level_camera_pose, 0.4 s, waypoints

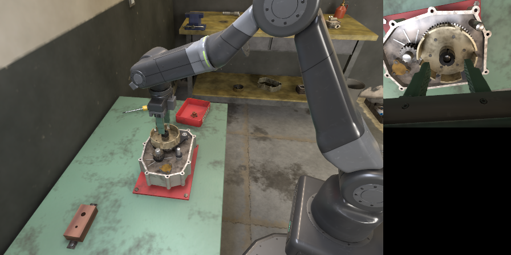R -101 495 616, 0 100 0, 22 0 97, 50. Camera 676, -1 64 77, 100 1 0
R475624404500600500522500597050

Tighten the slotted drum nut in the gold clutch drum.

R485607398500600500522500597050
